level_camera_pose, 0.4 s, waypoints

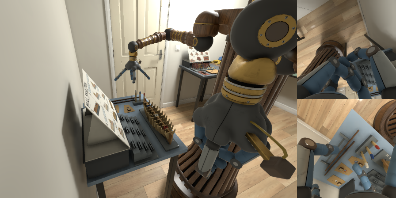R -119 468 1156, -2 100 -1, 26 0 -97, 57, tips 0 -39 170, 146 0 157, 0 38 169, -146 0 158. L 161 288 214, 1 100 0, -73 1 -68, 4, tips 0 16 165, -25 0 113, -1 -7 177, 15 0 151. Base. Camera 645, 2 49 87, 100 -4 0
R470617539498600499526500403057t500500500i500500500m500500500r500500500 L540572303501600500427501432004t500500500i500500500m500500500r500500500 B500500500

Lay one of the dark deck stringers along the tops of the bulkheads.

R471631537495600498537500407030t500511493m500483494 Lt500500501i499500501m500499499r502500498
